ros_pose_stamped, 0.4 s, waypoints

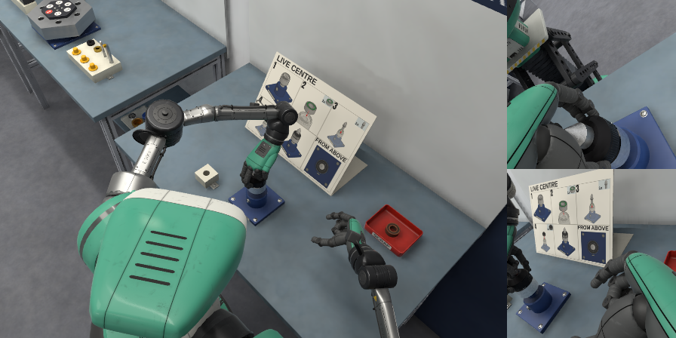R 458 -33 200, -21 79 -57, 97 25 -1, 43, tips 15 7 124, 15 86 125, 6 44 74, -10 40 66, -21 39 59. L 479 244 136, 0 0 -100, 100 9 0, 49, tips 14 -15 124, 24 -79 125, 6 -80 125, -10 -43 56, -22 -42 51. Base. Camera -60 -335 1170, 42 46 -78, 74 -68 0
right_pose: {position: {x: 0.4581, y: -0.0328, z: 0.2000}, orientation: {x: -0.545, y: -0.699, z: -0.282, w: 0.368}}
right_gripper: {position: 0.0429}
right_thumb: {thumb_x: 0.0147, thumb_y: 0.0070, thumb_z: 0.1243}
right_index: {index_x: 0.0149, index_y: 0.0861, index_z: 0.1254}
right_middle: {middle_x: 0.0064, middle_y: 0.0438, middle_z: 0.0738}
right_ring: {ring_x: -0.0097, ring_y: 0.0402, ring_z: 0.0657}
right_little: {little_x: -0.0215, little_y: 0.0394, little_z: 0.0592}
left_pose: {position: {x: 0.4786, y: 0.2441, z: 0.1360}, orientation: {x: 0.675, y: 0.738, z: -0.001, w: 0.001}}
left_gripper: {position: 0.0493}
left_thumb: {thumb_x: 0.0135, thumb_y: -0.0153, thumb_z: 0.1242}
left_index: {index_x: 0.0242, index_y: -0.0789, index_z: 0.1252}
left_middle: {middle_x: 0.0059, middle_y: -0.0803, middle_z: 0.1251}
left_ring: {ring_x: -0.0104, ring_y: -0.0431, ring_z: 0.0557}
left_little: {little_x: -0.0219, little_y: -0.0418, little_z: 0.0509}
base: {forward: 0.0000, left: 0.0000, turn_left: 0.000}

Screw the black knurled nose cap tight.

right_pose: {position: {x: 0.4581, y: -0.0337, z: 0.1995}, orientation: {x: -0.545, y: -0.699, z: -0.282, w: 0.368}}
right_gripper: {position: 0.0421}
right_thumb: {thumb_x: 0.0147, thumb_y: 0.0072, thumb_z: 0.1243}
right_index: {index_x: 0.0149, index_y: 0.0863, index_z: 0.1254}
right_middle: {middle_x: 0.0064, middle_y: 0.0440, middle_z: 0.0737}
right_ring: {ring_x: -0.0098, ring_y: 0.0407, ring_z: 0.0653}
right_little: {little_x: -0.0210, little_y: 0.0392, little_z: 0.0593}
left_pose: {position: {x: 0.4787, y: 0.2413, z: 0.1340}, orientation: {x: 0.601, y: 0.799, z: -0.001, w: 0.002}}
left_gripper: {position: 0.0522}
left_thumb: {thumb_x: 0.0136, thumb_y: -0.0141, thumb_z: 0.1243}
left_index: {index_x: 0.0243, index_y: -0.0814, index_z: 0.1254}
left_middle: {middle_x: 0.0061, middle_y: -0.0814, middle_z: 0.1252}
left_ring: {ring_x: -0.0106, ring_y: -0.0435, ring_z: 0.0555}
left_little: {little_x: -0.0212, little_y: -0.0408, little_z: 0.0516}
base: {forward: 0.0003, left: 0.0004, turn_left: 0.000}
